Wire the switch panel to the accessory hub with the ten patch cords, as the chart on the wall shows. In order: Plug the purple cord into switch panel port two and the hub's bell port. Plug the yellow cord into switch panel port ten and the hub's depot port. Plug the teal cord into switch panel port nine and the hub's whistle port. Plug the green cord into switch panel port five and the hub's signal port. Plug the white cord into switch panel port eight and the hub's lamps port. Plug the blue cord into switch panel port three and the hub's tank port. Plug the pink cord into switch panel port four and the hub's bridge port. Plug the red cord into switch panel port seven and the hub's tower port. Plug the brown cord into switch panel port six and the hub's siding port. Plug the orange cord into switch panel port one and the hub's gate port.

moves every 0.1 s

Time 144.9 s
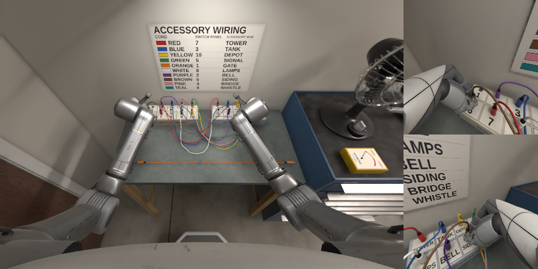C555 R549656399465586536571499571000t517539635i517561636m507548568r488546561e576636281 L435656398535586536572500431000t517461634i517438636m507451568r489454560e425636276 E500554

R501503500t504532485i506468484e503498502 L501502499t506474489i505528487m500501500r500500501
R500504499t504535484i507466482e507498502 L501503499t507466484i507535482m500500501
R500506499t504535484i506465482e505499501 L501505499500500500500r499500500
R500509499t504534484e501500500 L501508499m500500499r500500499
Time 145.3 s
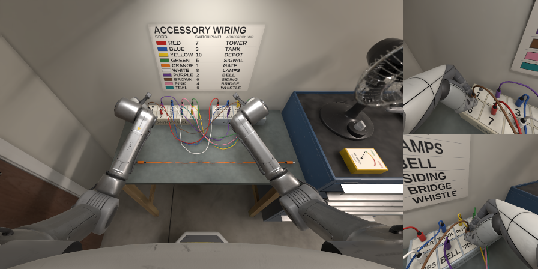C555 R549657399465586536571499571000t517540635i518561636m507548568r488547560e578635282 L435657398535586537572500431000t517460634i517438636m507451569r489454561e425636276 E500554

R500511499t504535484m500501500 L501509499m500500499
R501512498t505535483 L501511498
R501514499t504535483 L502513499
R500516500t504535483 L502514500
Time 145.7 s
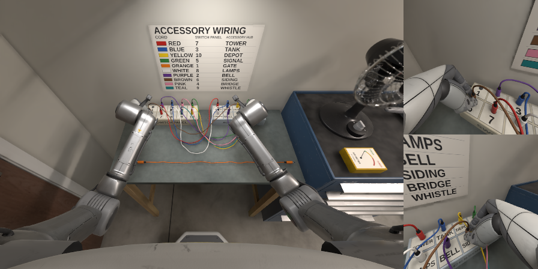C554 R549658400465586537571498571000t517540634i518561636m507549567r488547560e578635282 L435659398535586537572501431000t517459634i517438636m507451568r489454560e426637277 E500554

R500515500t504534484 L501513500t504467484i507536481
Rt504534484 L501510499t504467484
Rt504534484 Lt504467484
Rt504534484 Lt504467484
Rt504534484 Lt503473488i505529486
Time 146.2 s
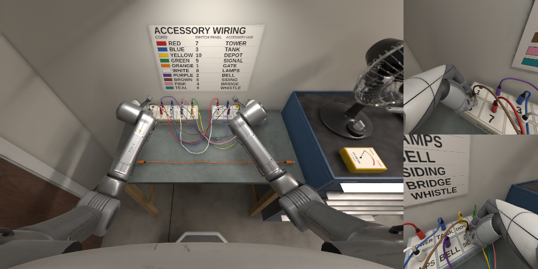C554 R549659400465586537571498571000t517540634i518561636m507549567r488547560e578636282 L435659399535586538572501431000t517459634i518438636m507451568r489454560e426637277 E500554

R501506499t503527488i505472486m500500502r501499502 L501505500t501489497i502512496
R501500500t501510496i502488495m500499508r501497507 L500500499t500501500i500499500
R501500500t499497500i499502499m500500508r500499508 L500500499
R501499499t499496500i499505500m500500511r500498509
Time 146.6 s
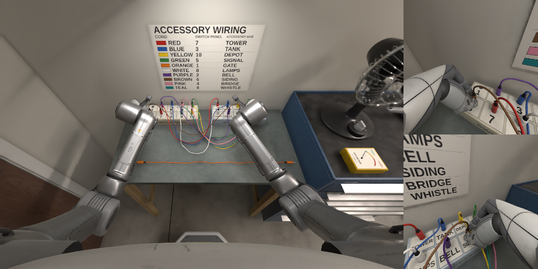C555 R549659399465587536571499571000t517539634i518561636m507547571r489545564e578635281 L435659397535586537573500431001t517461634i518437636m507451568r489454560e426637275 E500554

R502496497i499505500m500501509 L500495497t500500499i500499500
R504492496t499497500m499501508 L499491496t500501500i500497500
R507484494t500499500i499502499m499501506 L497484495t499503499i499496499
R509474492 L495477493m500500502r500501502e491497502
